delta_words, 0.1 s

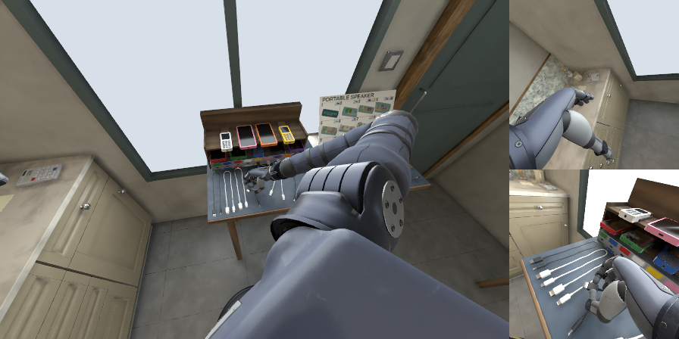R -19 649 434, -33 90 -26, -68 -4 73, 4, tips 18 33 106, 19 59 109, 7 45 63, -11 43 56, -22 42 51. L -479 235 214, 0 100 0, 79 0 -61, 96, tips 15 12 123, 21 -106 124, 4 -106 125, -13 -107 122, -28 -104 102. Base. Head -53 50. Camera 689, 0 76 65, 100 0 0

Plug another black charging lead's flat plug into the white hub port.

R up 3 away 16 cw 16 close 4t500507497i501492496m500500500r500500500l500500500 L right 0 tipaway 0 B500500500
